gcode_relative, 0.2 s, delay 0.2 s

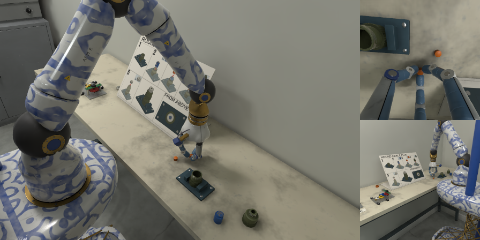R 444 -131 27, -1 0 -100, 43 90 0, 11, tips 0 -12 146, 12 7 146, -12 7 146. Base. Camera -25 -487 612, 59 54 -60, 72 -69 9

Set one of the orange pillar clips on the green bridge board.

G91 G1 X-2.1 Y53.8 Z12.6 A0.0 B0.0 C0.0 S0.0
